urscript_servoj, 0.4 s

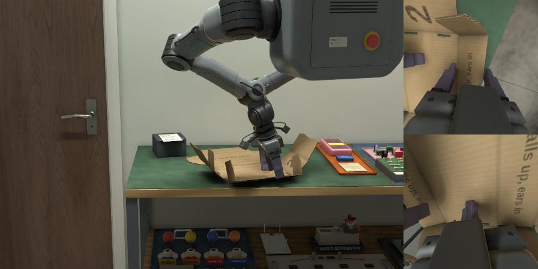R joints 70 -9 -124 33 -66 23 49, 494 -39 15, -25 0 -97, 97 -1 -25, 0. L joints 72 17 -116 97 -43 -18 66, 361 -17 43, 1 -30 -96, -99 12 -5, 66. Torso joints 766. Base. Camera -1347 794 610, 93 -30 -23, -31 -95 0
servoj([1.2207, -0.1650, -2.1565, 0.5714, -1.1484, 0.4092, 0.8624]) # right
rq_move(255) # right
servoj([1.2563, 0.2988, -2.0264, 1.7009, -0.7469, -0.3073, 1.1477]) # left
rq_move(75) # left
set_torso([0.766])
set_base([0.000, 0.000, 0.0000])

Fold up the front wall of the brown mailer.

servoj([1.2054, -0.1729, -2.1677, 0.5578, -1.1448, 0.4218, 0.8572]) # right
servoj([1.2986, 0.3246, -1.9891, 1.7008, -0.7744, -0.2652, 1.2165]) # left
rq_move(120) # left
set_torso([0.767])
